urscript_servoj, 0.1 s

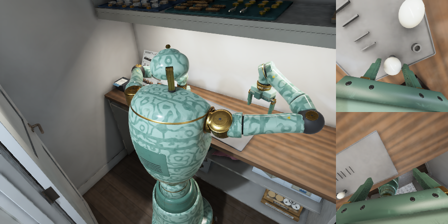R joints 127 74 -97 124 -118 129 -152, 370 -336 1087, -2 0 -100, -39 -92 1, 110. L joints 97 42 -102 106 114 -94 -48, 471 189 893, -1 1 -100, -63 78 1, 59. Torso joints 298. Base. Camera -541 -443 1772, 62 48 -63, 54 -83 -10
servoj([2.2114, 1.2990, -1.6940, 2.1621, -2.0641, 2.2544, -2.6602]) # right
rq_move(0) # right
servoj([1.6983, 0.7330, -1.7804, 1.8490, 1.9824, -1.6343, -0.8452]) # left
rq_move(119) # left
set_torso([0.298])
set_base([0.000, 0.000, 0.0000])

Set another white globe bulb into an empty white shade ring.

servoj([1.6994, 0.7320, -1.7801, 1.8467, 1.9850, -1.6356, -0.8464]) # left
rq_move(168) # left
set_base([0.000, 0.000, 0.0002])
